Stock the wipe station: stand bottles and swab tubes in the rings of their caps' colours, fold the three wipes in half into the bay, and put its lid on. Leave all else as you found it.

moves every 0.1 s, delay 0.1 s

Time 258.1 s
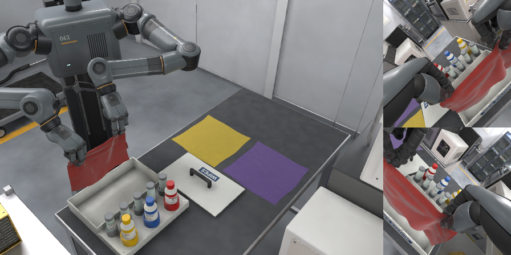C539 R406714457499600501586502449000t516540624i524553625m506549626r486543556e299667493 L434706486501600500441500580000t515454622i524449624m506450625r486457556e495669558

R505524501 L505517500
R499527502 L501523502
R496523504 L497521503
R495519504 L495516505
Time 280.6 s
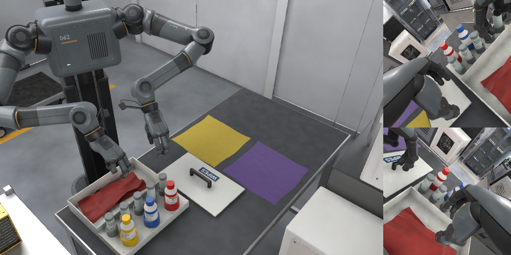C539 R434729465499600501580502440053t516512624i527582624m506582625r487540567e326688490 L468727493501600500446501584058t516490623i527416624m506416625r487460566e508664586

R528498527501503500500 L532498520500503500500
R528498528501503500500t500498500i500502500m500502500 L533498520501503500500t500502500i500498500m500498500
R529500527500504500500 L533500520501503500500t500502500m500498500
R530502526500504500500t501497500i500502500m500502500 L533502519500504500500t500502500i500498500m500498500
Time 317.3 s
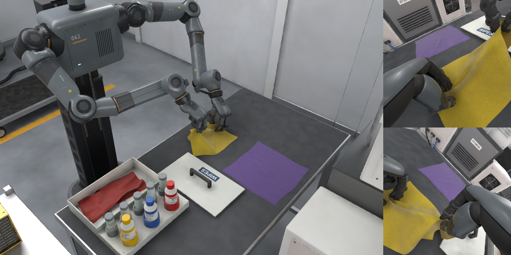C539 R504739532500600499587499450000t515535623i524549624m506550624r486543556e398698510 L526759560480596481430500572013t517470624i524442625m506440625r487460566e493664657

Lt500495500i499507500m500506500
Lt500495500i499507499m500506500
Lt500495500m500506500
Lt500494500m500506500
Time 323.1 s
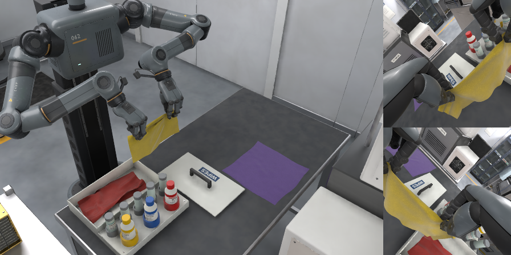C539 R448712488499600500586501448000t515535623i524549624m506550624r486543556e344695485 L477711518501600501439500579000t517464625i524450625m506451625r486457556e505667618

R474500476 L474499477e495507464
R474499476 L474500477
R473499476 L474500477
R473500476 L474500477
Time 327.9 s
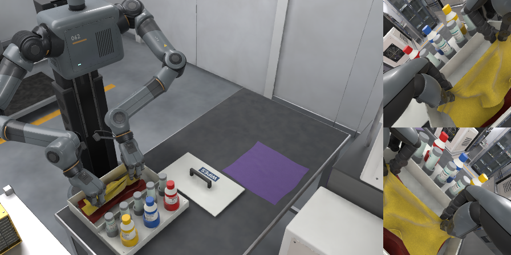C539 R418750444498600501587502450000t515535623i524549624m506550624r486543556e319697496 L446749474501600500441501581000t517464625i524450625m506451625r486457556e479685570

R509512492 L509511492
R507511493 L507510493e497499497
R506509495 L505508495
R505508496 L504507496
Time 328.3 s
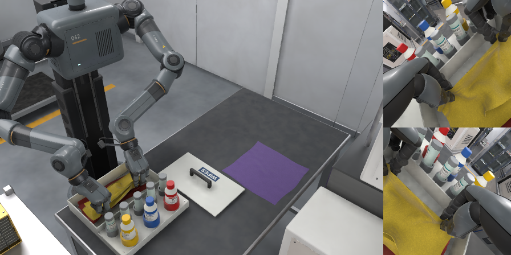C539 R422755441498600501587502450000t515535623i524549624m506550624r486543556e324699495 L450754470501600500441501581000t517464625i524450625m506451625r486457556e477685569

R504507497 L504507497
R502504498 L503504498
hold
hold
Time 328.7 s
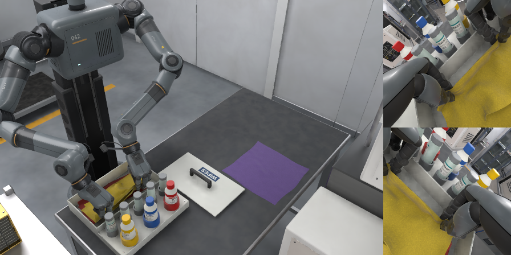C539 R423757440498600501587502450000t515535623i524549624m506550624r486543556e326700495 L451756469501600500441501581000t517464625i524450625m506451625r486457556e477686568

R497500502t504523491i499489495m500491495 L498500502
R495499505t503516495i500495498m500497497r500499502 L497499503t502479492i499508497m500506495r500501502
R493498506t502502499i501509501m500509500r500499505 L496498504t501496497i501493501m500493498r500501505
R494498506t501493501i502516502m500516501r500498509 L496498504t500508499i501486500m500483500r500500507
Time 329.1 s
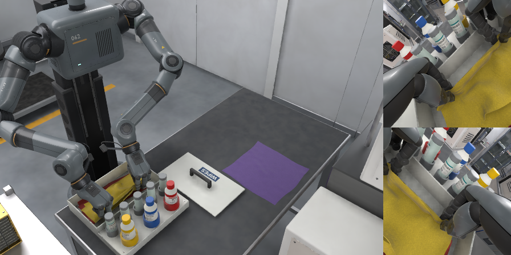C539 R422757441498600501587502450000t515535623i524549624m506550624r486542557e324700496 L450756470501600500441501581000t517464625i524450625m506451625r487458557e477686569

R496500504t501489501i502517500m500516501r500499508 Lt500511499i502483500m500482500r500500507
R499499501t500497501i500504500m500503501r500499505 L499499501t500502501i500496499m500498501r500501505
R499495501t500497500i500503499m500502500 L499495501t500501500i500498499m500501500
R498488502 L498488502t500502500i500498499m500499500
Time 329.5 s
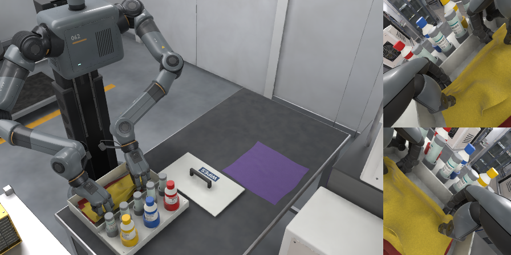C539 R420756443498600501587502450018t517530624i525564625m506564625r487540566e322699497 L449755471501600500441501581015t517469624i525437625m506437625r487459566e477686569

R496479504t500494500i501507500m500506500 L496479503t500508500i501492500m500492500
R495473506t500498500i500502500m500501500 L496472505t500502500i500498500m500498500r500500501e509489500
R497470508t500494500i501506500m500505500 L500470509t500505500i500496500m500495500e513487503
R501471510t500490500i501509500m500510500 L503471513t500509500i501491500m500491500
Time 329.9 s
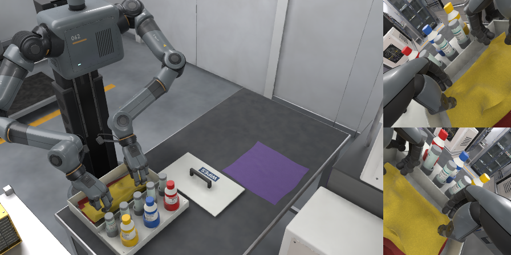C539 R419749444498600501587502450026t517526624i525568625m506568625r487540566e319697496 L448747472501600499441501581025t517474624i525433625m506433625r487459566e480684570

R502471511m500509500 L505471514t500510500i501490500m500490500
R503471512 L506471514
R502471512 L505471514i500497500
R502473511 L504473513e512488507
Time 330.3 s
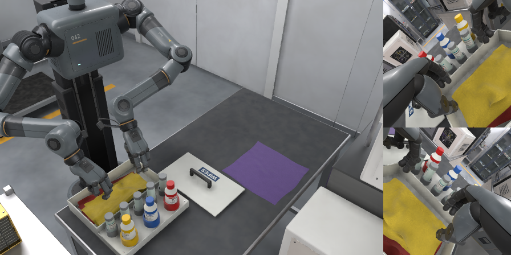C539 R420736448498600501587502450044t517517624i526577625m506577625r487540566e317694495 L449735478501600499441501581043t517483624i526424625m506423625r487459567e486679574

R501483506 L503484508
L501495502
hold
hold
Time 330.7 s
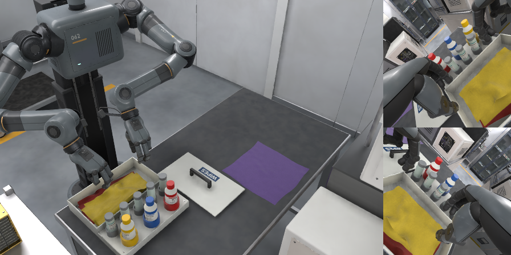C539 R420728451498600501587502450045t517516624i526577625m506577625r487540566e316692494 L451727482501600499441501581044t517484624i526423625m506423625r487459567e490676576

R505498505500501500500i500501500m500501500 L506499504500501500500t500501500m500499500
R511496512500502500500 L514497510500502500500
R518495518500502500500 L523495515500503500500
R523495522500503500500 L528494519501503500500
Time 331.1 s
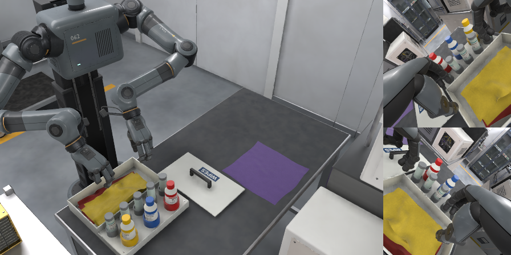C539 R422728453498600501586502449046t517516624i526578625m506578625r487540566e318693493 L453727483501600500442501581045t517484624i526423625m506422625r487459567e492676579

R526494524500504500500 L532494521501503500500e520490530
R528493526500504500500 L533493522500504500500e520487534
R528493527501504500500 L535493521500504500500e517488535
R528493526501505500500 L536493520501504500500e514487534
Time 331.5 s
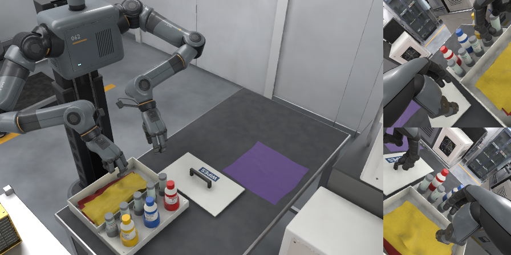C539 R433725463498600501583502444046t516516624i526578625m506578625r487540566e327697492 L466724492501600500446501584046t517484624i526423625m506422625r487459567e500672591

R531494523500505500500 L538495517501504500500e512486532
R533494519500505500500 L539495512500504500500e509486528
R535496515500505500500 L540497505500505500500e506488520
R537497510500506500500 L541498499500505500500e504489513
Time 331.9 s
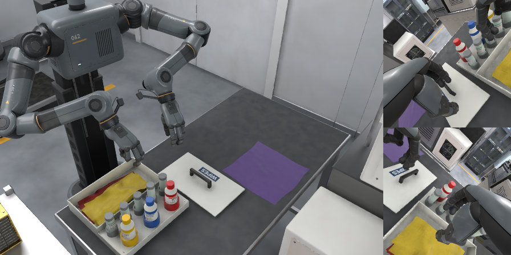C539 R446723473498600501579502438046t516516624i526578625m506578625r487540566e341701491 L482721499501600500452500587046t517484624i526423625m506422625r487459567e505666605

R538498503500506500500 L541499493500505500500e503490506
R538499498500506499500 L541500488500505500500
R537501493501506499500 L538502484500505500500
R537501489500506499500 L537502481500505500500
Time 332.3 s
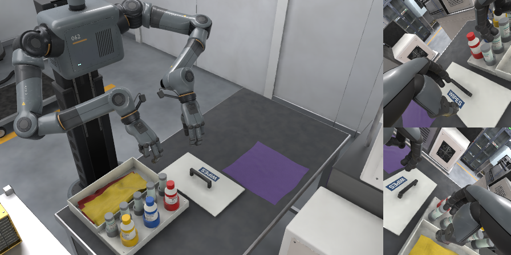C539 R462722475498600501573502431046t516516624i526578625m506578625r487540566e359701490 L500721497501600501459500591046t517484624i526423625m506422625r487459567e506662608

R536501487500506500500 L536502480500505500500
R535502487500506500500 L536502480499505499500
R533502488500506499500e530486501 L533502482499505499500
R528502489500505499500 L529502485500504500500
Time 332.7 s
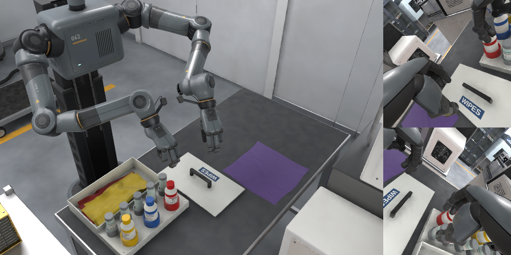C539 R478722470498600502566503425046t516516624i526578625m506578625r487540566e375697491 L516722489501600501466500594046t517484624i526423625m506422625r487459567e505661602

R520501491500503499500 L521501489500503500500
R514501495500502499500 L514500492
R506500497 L507500496
hold
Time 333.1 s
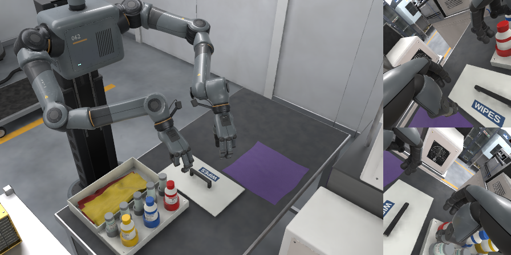C539 R488723466499600502561503421046t516516624i526578625m506578625r487540566e385692492 L527723484501600501470499596046t517484624i526423625m506422625r487459567e504661594

hold
hold
B501500501
B507500509
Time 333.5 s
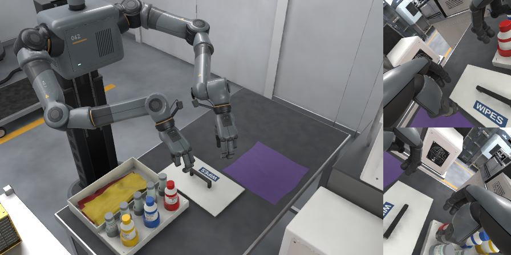C539 R488723466499600502561502421046t516516624i526578625m506578625r487540566e385693492 L527723483501600501470500596046t517484624i526423625m506422625r487459567e504661594

B520500523
R503501500 L502501500 B533501541
L506504499 B544502555
R507504500 B551503563
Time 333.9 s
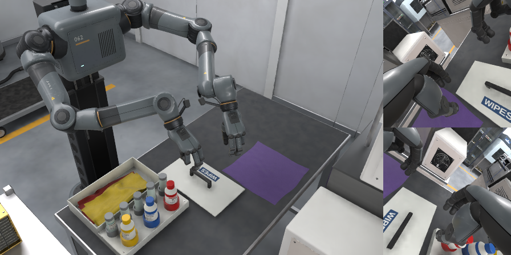C539 R504722469500600502568502426046t516516624i526578625m506578625r487540566e405693484 L541722489502600501463500593046t517484624i526423625m506422625r487459567e512661599

B554503564
B551503560
B544502552
B534502540
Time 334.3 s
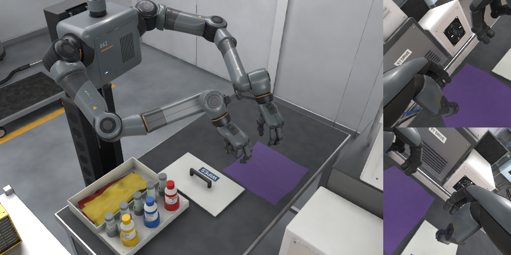C539 R540724478498600502579503439046t516516624i526578625m506578625r487540566e433692477 L573723504500600501448499585046t517484624i526423625m506422625r487459567e522661606

R496498500 B522501525
hold
R495497499 L495497499
hold
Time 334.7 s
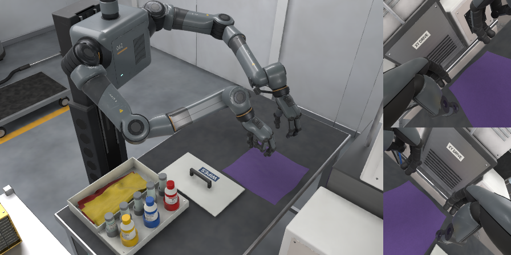C539 R557724485498600501584503446046t517516624i526578625m506578625r487540566e450693474 L588723514500600501441499580046t517484624i526423625m506422625r487459567e528661610

R497498499
L502501500
L504502501500500500500
hold
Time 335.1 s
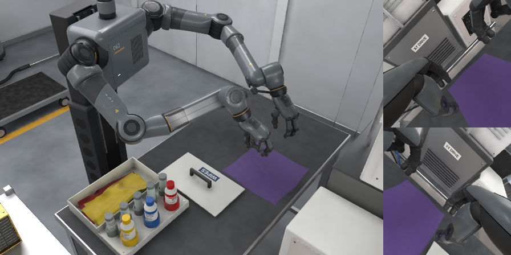C539 R555723484499600502584502445046t517516624i526578625m506578625r487540566e449693474 L586722512501600501441500581046t517484624i526423625m506422625r487459567e528661610

hold
hold
hold
R501506500 L501505500
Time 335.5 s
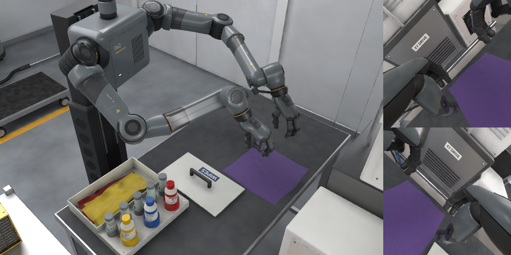C539 R555723484498600502584502445046t517516624i526578625m506578625r487540566e449693474 L586722513501600501441500581046t517484624i526423625m506422625r487459567e528661610

R501512500 L501511500
R500517500 L500517500
R500520499 L499520500
R500524499499500499500 L499524500
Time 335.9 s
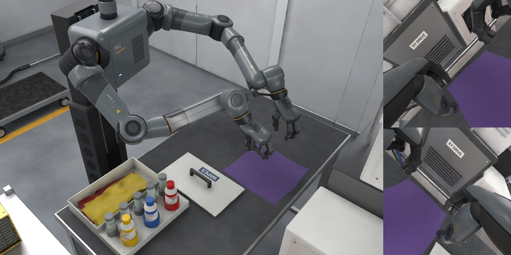C539 R556728484498600502584502446046t517516624i526578625m506578625r487540566e449694475 L587727513501600501441500581046t517484624i526423625m506422625r487459567e528663609

R500527500 L500525501
R500528500 L500526501499501500500
R501527500 L499526500
R500527500499501500500 L500526500
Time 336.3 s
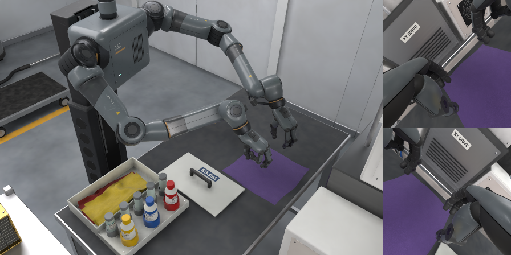C539 R556740484499600501584501446046t517516624i526578625m506578625r487540566e447698478 L586739513501600500442500581046t517484624i526423625m506422625r487459567e526670607

R500527500 L500526500
R501526500 L500525501
R501526499 L499525500499500499500e496510493
R500524499499500499500 L500523500
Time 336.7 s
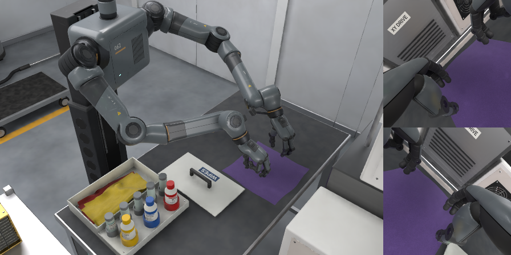C539 R556750484499600500583501445046t517516624i526578625m506578625r487540566e447699480 L586749513501600500442500581046t517484624i526423625m506422625r487459567e525674605

R500521500 L500520500
R500516500 L499515500
R500511500 L500510500
hold
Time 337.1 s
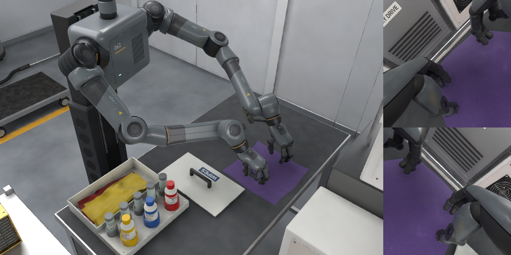C539 R556759483499600499583500445046t517516624i526578625m506578625r487540566e447701483 L586757513502600500442501581046t517484624i526423625m506422625r487459567e523678602

hold
R499500500
hold
R500500500 L500500500
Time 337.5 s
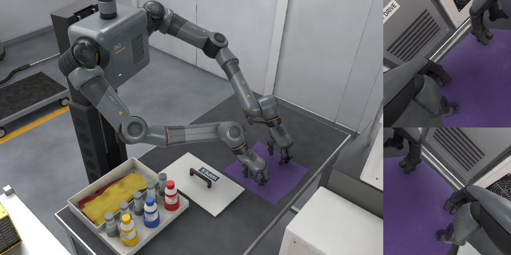C539 R556761483500600499583500445046t517516624i526578625m506578625r487540566e447701483 L586759513502600499442501581046t517484624i526423625m506422625r487459567e523679601

R500500500 L500501500
R500501500 L500502500
R500502500 L500502501
R500502500 L500502500
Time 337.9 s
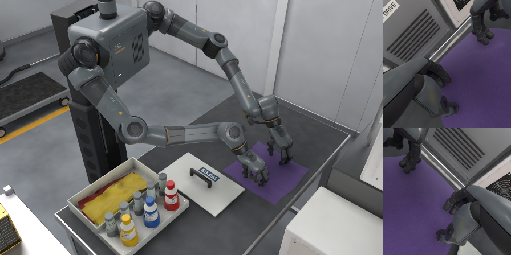C539 R556761483500600499583500445046t517516624i526578625m506578625r487540566e447701483 L587759513502600499442501581046t517484624i526423625m506422625r487459567e522679601

R500502500 L500502500
R500502500 L499502500
R500502500 L500502500
R500502501 L500503500
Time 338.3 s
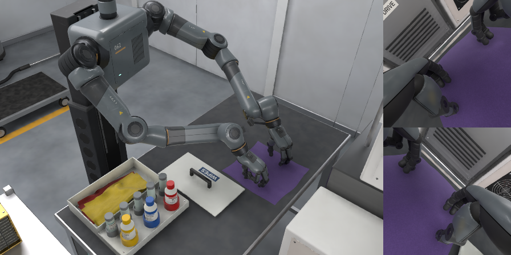C539 R556762483500600499583500445046t516516624i526578625m506578625r487540566e447701484 L586760513502600499442501581046t517484624i526423625m506422625r487459567e522679600

R500503500
hold
Rt501499500 L500504500
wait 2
Rt501499500
hold
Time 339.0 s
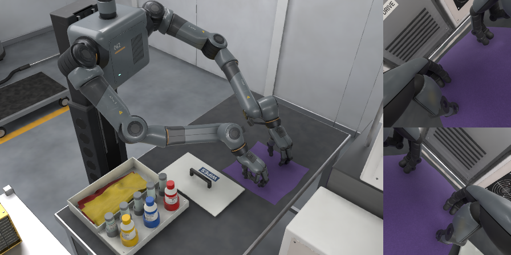C539 R556762483500600499583500445046t516516623i526578625m506578625r487540566e447701484 L586760513502600500442501581046t517485624i526423625m506422625r487459567e522679600

hold
Rt501504500i500495500m500495500 L500503500t500495500i500505500m500505500
R502502498 L502503499
R503502497t500505500i499495500m500495500 L503502498i500505500m500506500
R504502496i499495500m500495500 L504502497t500495500i500505500m500506500
R503502496t500505500i499494500m500495500 L505502496t500494500i500505500m500506500
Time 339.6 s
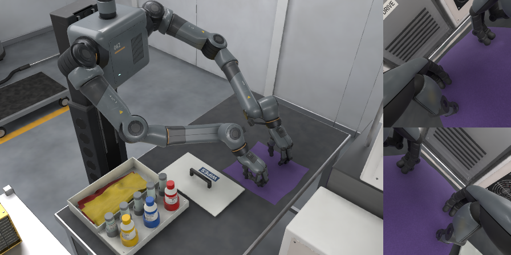C539 R557762483500600499584500445039t516517623i526572625m506573625r487540566e448701484 L587760513501600500442501581039t517484624i526428625m506428625r487459567e522679599

R503502495i499494500m500495500 L505502497i500505500m500506500
R503502495t501505500i499494500m500495500 L504502497t500494500i500505500m500506500
R503502495t500506500i499494500m500495500 L504502496t500493500i500505500m500506500
R503502495i499494500m500495500 L504502495t500493500i499505500m500506500
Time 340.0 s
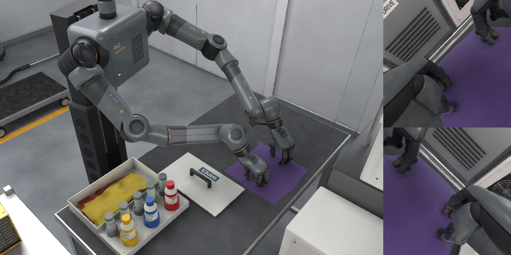C539 R558762482500600499583500445031t517518624i525565625m506566625r487540566e449700484 L588760512501600500442501581031t517482624i525435625m506435625r487459567e522679597

R503502495t500507500i499494500m500495500 L505502496t500492500i499505500m500506500
R503502495t500508500i499494500m500495500 L504502496t500491499i499506500m500506500
R503502495t500508500i499494500m500495500 L504502497t500490499i499506500m500506500
R503502495t500509499i499493499m500495500 L504502497t500490499i499506500m500506500
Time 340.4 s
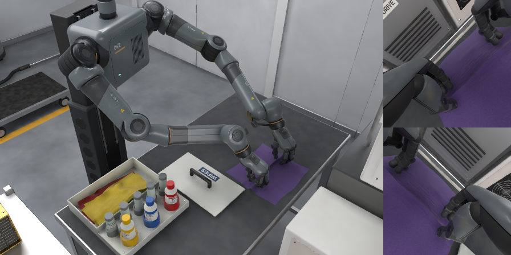C539 R559762480500600499583500445019t517523624i524557625m506560625r487540566e450699484 L590760510501600500442501581018t516477624i525441625m506443625r487459567e521679594

R503502496t500509499i499493499m500495500 L505502498i499506499m500506499
R503502497t500509499i499494499m500495500 L504502497t500493499i499506499m500506499
R503502497m500495500 L505502497t500492500i499505500m500505500
R504502497t500506500m500494500 L505501496i500504500
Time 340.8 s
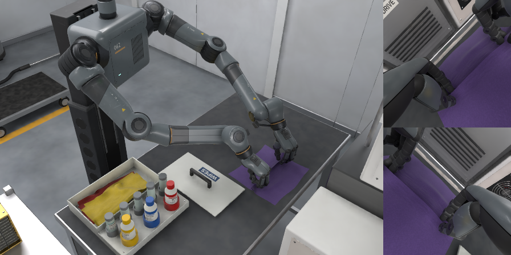C539 R560762479500600499583500445002t516532624i524549624m506553625r487540566e451698485 L591760509501600500442501581003t517470624i524449625m506451625r487459567e520679590

R504502496t500506500m500494500 L504502497t500492499i500503499
Rt501507500i500499500 L503502498t500490499
R501502498t501509497i500497499m500496497 Lt500491499
Rt502519494i499491497m500491495r500500498 L502502499t501486496i500504499m500505497r500500499
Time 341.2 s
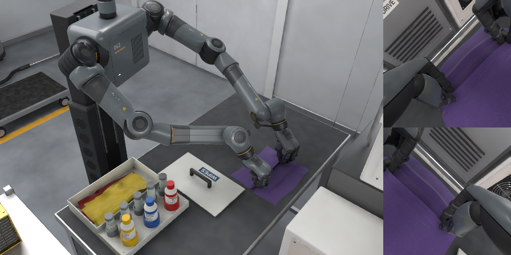C539 R561762478500600499583500445000t516535625i524549624m506549625r487540566e452697485 L592760509501600499442501581000t517467625i524450624m506452625r487459567e520679588

Rt503528489i499487494m500487492r500500497 Lt502476491i499511496m500510494r500500497
Rt504529488i499486494m500487493r500500497 Lt503469487i499515494m500513492
Rm500488493r500500497 Lr500500497
Rr500500497 Lr500500497
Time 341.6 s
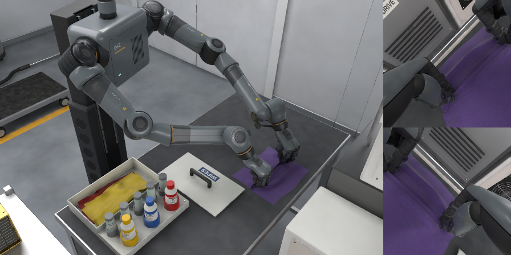C539 R561762478500600499583499445000t517536624i523547624m506546624r487540563e452697485 L592760509502600499442501581000t517464624i524451624m506455624r487459564e520679588

Rr500500497 Lr500500497
Rr500500497 Lr500500497
Lr500500497
Rr500501498
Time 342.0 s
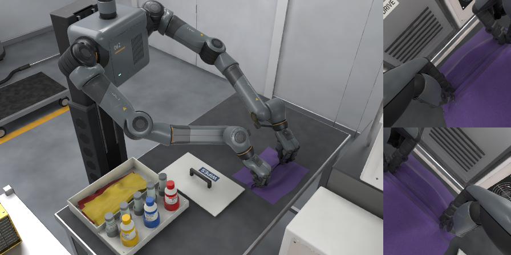C539 R561762478500600499583499445000t517536624i523547624m506546624r487540559e452697485 L592760509502600499442501581000t517463624i524451624m506455624r487459560e520679588

R500502499r500501498 L501501500r500499497
R500501499 L501500500
R500499499r500501499 L501499500
R500497499 L501496500r500499499
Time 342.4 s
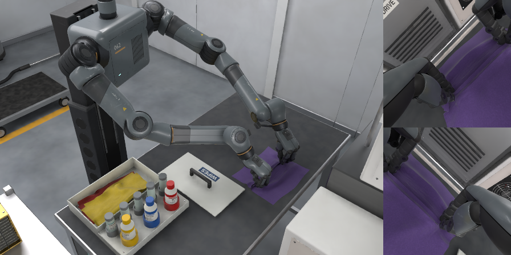C539 R561762478500600499583500445000t517536624i523547624m506546624r487541557e452697485 L592760508502600499442501581000t517463624i524451624m506455624r487458557e520679588

R500495499r500501499 L500494500
R500494500 L499494500
R500492501 L499493500
R500491501 L499491499
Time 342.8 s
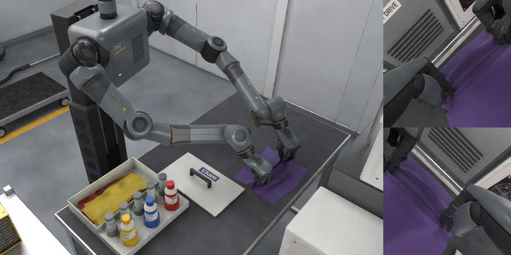C539 R561760478500600499583500445000t517536624i523547624m506546624r486542556e452697484 L592757509502600499442501581000t516463624i524452624m506454624r486457556e521678590

R500490500 L500489499
R500489501 L499489499
R500491501 L499492499
L500496500
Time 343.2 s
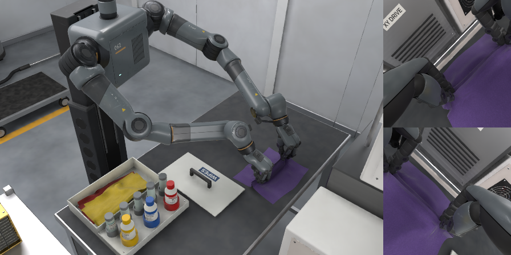C539 R561755478500600499583500445000t517536624i523547624m506546624r486542556e451697483 L592753508502600499442501581000t516463624i524452624m506454624r486457556e522676592

hold
hold
L500499500
R500495500 L499495500
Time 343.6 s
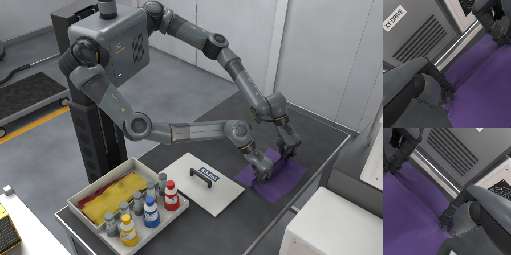C539 R561755478500600499583500445000t517536624i523547624m506546624r486542556e451697483 L592753508502600499442501581000t516463624i524452624m506454624r486457556e522676593

R499489500 L499489500
R499483501 L499483501
R499478502 L499479501
R499474501 L498476501
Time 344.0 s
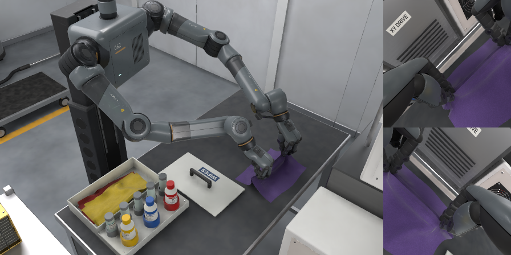C539 R561748479500600499583500445000t517536624i523547624m506546624r486542556e451696481 L592746508502600499442502581000t516463624i524452624m506454624r486457556e524673596

R498474501 L497474502
R497474503 L496473503
R495474505 L495473505e506485516
R492475507 L492475507e506484518
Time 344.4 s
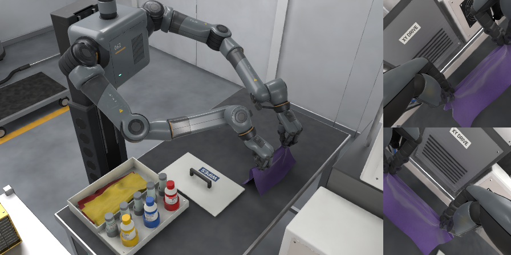C539 R560738479500600499583500445000t517536624i523547624m506546624r486542556e450695479 L591736509502600499442502581000t516463624i524452624m506454624r486457556e526670601

R490476508500499500500e496498491 L489477510
R489479510500497501500 L486479513500498501500
R488481511500496501500 L483480515500496501500
R486485512500496500500 L481484517500495500500
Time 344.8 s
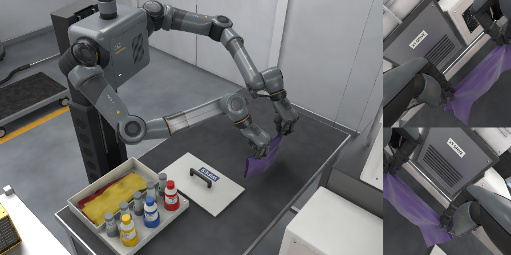C539 R556729483499600499585500447000t517536624i523547624m506546624r486542556e448695476 L586726514502600499440502580000t516463624i524452624m506454624r486457556e528664610

R485486513500496500500 L481487518500496500500
R484487514500496500500 L480488518500497501500
R484489515500496500500 L480488518500497501500
R483489515500496501500 L480489519501496501500
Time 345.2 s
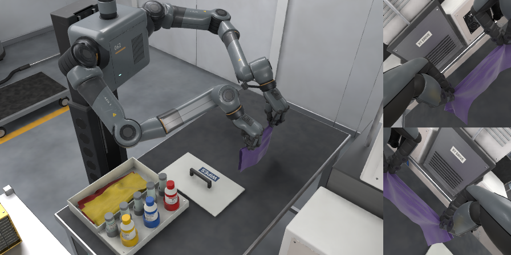C539 R549723489500600499588499452000t517536624i523547624m506546624r486542556e445697474 L577720521502600499435502576000t516463624i524452624m506454624r486457556e527661622

R483489515500497501500 L480489518501496500500
R484489515500497500500 L479490518500497500500
R484490515500496500500 L479490518500497501500
R483490515500496501500 L479489519500496501500
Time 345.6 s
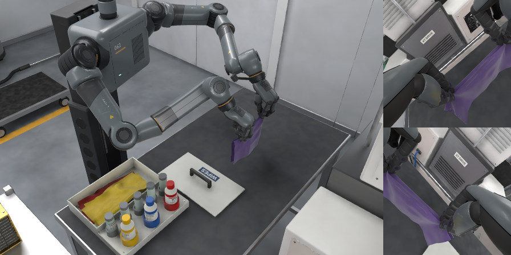C539 R542718495500600499590499457000t517536624i523547624m506546624r486542556e441699473 L568716529502600499431502573000t516463624i524452624m506454624r486457556e524658633

R484489515500497501500 L480489518500496500500
R486490514500497500500e497501497 L482491516501497500500e493488517
R488492512500497500500 L485492514501498501500
R490494508 L489493510500498501500
